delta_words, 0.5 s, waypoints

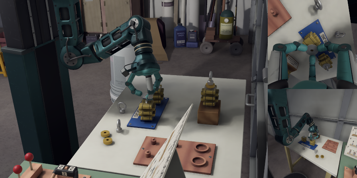R 15 551 1137, 0 100 0, -22 0 98, 30, tips 0 -24 136, 20 12 136, -19 11 136. Base. Camera 647, -2 42 91, 100 5 0

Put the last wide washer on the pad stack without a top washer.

R right 1 down 7 near 1 close 2t500502499i500498499m500498500 B500500500
